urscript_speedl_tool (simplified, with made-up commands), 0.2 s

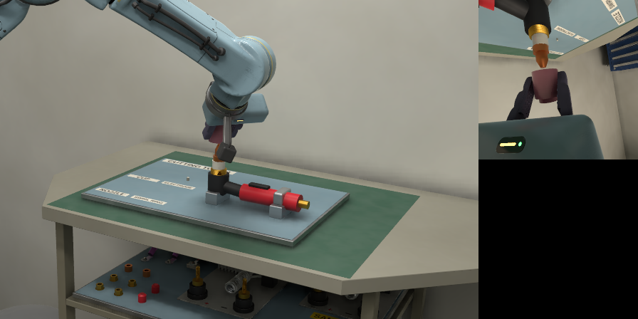R -38 300 1193, -27 71 65, -92 1 -39, 36. Camera 443, 1 28 96, 100 -4 0

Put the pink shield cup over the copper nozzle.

speedl(in_tool([0.039, 0.000, 0.037, 0.03, -0.04, -0.03]), a=5)
rq_move(255)
